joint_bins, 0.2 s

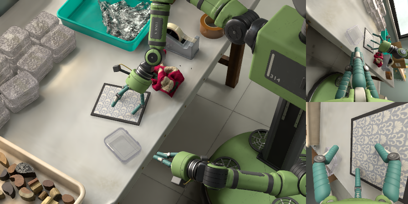R joints 15 104 -65 122 -9 -29 -39, 396 -482 30, 70 -15 -70, -50 -80 -33, 95. L joints 52 3 -53 74 82 -55 38, 515 -199 127, 5 -89 -45, -11 -46 88, 6. Torso joints 655. Camera 1066 294 1423, -44 -40 -80, -65 76 -3

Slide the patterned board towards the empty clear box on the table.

126 124 131 141 134 109 123 234 131 117 120 111 121 135 102 20 128
